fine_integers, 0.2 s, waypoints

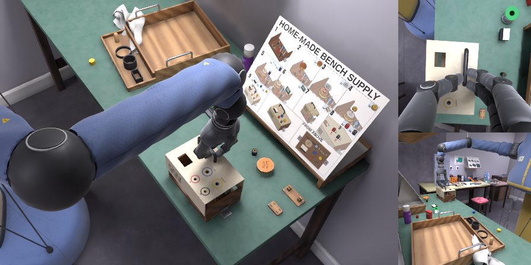R 791 -344 160, -9 19 -98, 92 39 -1, 3, tips 0 -13 177, 15 13 177, -15 13 178. Base. Camera 608 -994 1159, 13 58 -80, 98 -22 0
79109,-34432,16038,-16421,-24658,-1603,322,0,-1292,17654,1517,1276,17749,-1517,1284,17831,0,0,0

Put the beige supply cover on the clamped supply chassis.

79105,-34492,11909,-16429,-24665,-1589,0,0,1679,15988,1517,-868,16768,-1517,-1196,16634,30,-11,0
